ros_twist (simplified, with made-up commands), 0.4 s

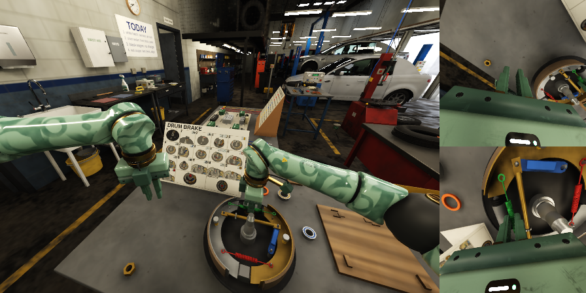R 491 0 969, 0 0 -100, -100 2 0, 9. L 387 273 1069, 1 0 -100, 46 -89 1, 16. Base. Head 14 31. Camera 155 23 1395, 83 21 -51, 25 -97 0

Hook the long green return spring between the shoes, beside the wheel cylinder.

right_twist: {linear: {x: -0.007, y: 0.001, z: -0.007}, angular: {x: 0.00, y: 0.00, z: 0.02}}
right_gripper: {position: 0.000}
left_twist: {linear: {x: 0.000, y: 0.000, z: 0.000}, angular: {x: 0.00, y: 0.00, z: 0.00}}
left_gripper: {position: 0.016}
cmd_vel: {linear: {x: 0.000, y: 0.000}, angular: {z: 0.000}}
head: {pan: 0.00, tilt: 0.00}
